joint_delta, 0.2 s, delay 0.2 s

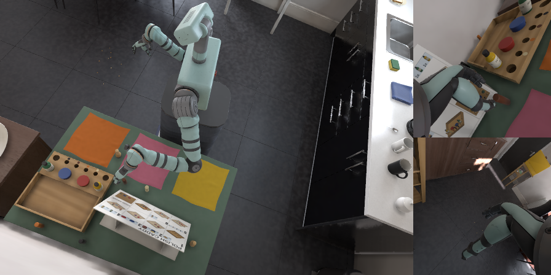R joints 10 13 2 131 65 -138 62, 378 -252 921, -16 0 -99, 99 0 -16, 81, tips 13 -10 103, 18 89 104, 3 90 105. L joints -23 34 33 129 53 -107 81, 248 541 915, 1 0 -100, -52 -85 -1, 42, tips 13 -12 104, 17 -67 105, 4 -66 105. Torso joints 298. Base. Camera 4 854 2214, -9 -44 -89, -97 -17 19

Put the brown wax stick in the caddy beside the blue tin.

L488490493494478528485499t500500500i501500500m500500500 B500500500
